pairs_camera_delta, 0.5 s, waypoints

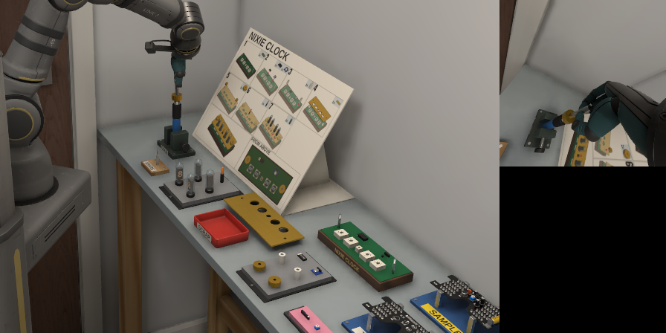R -164 -185 1846, -6 89 46, -9 -46 88, 0, tips 15 29 90, 16 46 92, 5 36 56. Camera 1659, 6 -89 -46

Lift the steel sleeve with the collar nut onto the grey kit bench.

position x=+0 y=-10 z=-5 grip=+1 thumb thumb_x=+1 thumb_y=+10 thumb_z=-5 index index_x=+2 index_y=-12 index_z=-8 middle middle_x=+0 middle_y=+0 middle_z=-2
